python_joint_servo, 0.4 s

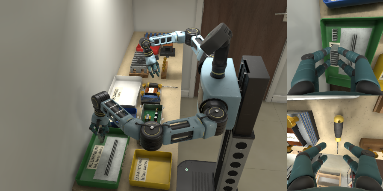R joints 107 76 -107 98 -72 102 -68, 389 -378 115, -32 14 -94, -1 -99 -14, 42, tips 19 -29 131, 19 30 132, -19 29 131, -19 -29 131. L joints 91 31 -86 70 -97 86 -141, 614 177 125, 17 -1 -98, -98 0 -17, 10, tips 19 12 129, 19 -15 130, -19 -15 130, -19 12 130. Torso joints 644. Base. Camera 225 1000 1069, 14 -76 -64, -99 -15 -5
right.servo_j([1.861, 1.319, -1.872, 1.712, -1.251, 1.784, -1.183])
right.gripper.move(0.042)
right.move_thumb(0.019, -0.029, 0.131)
right.move_index(0.019, 0.030, 0.132)
right.move_middle(-0.019, 0.029, 0.131)
right.move_ring(-0.019, -0.029, 0.131)
left.servo_j([1.591, 0.533, -1.502, 1.223, -1.687, 1.507, -2.454])
left.gripper.move(0.010)
left.move_thumb(0.019, 0.012, 0.129)
left.move_index(0.019, -0.015, 0.130)
left.move_middle(-0.019, -0.015, 0.130)
left.move_ring(-0.019, 0.012, 0.130)
torso.move(0.644)
base.move(0.000, 0.000, 0.000)

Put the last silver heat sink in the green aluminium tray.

right.move_middle(-0.019, 0.030, 0.131)
left.servo_j([1.564, 0.522, -1.514, 1.124, -1.702, 1.467, -2.540])
left.gripper.move(0.000)
left.move_thumb(0.019, -0.023, 0.101)
left.move_index(0.019, 0.036, 0.074)
left.move_middle(-0.019, 0.036, 0.075)
left.move_ring(-0.019, -0.037, 0.077)
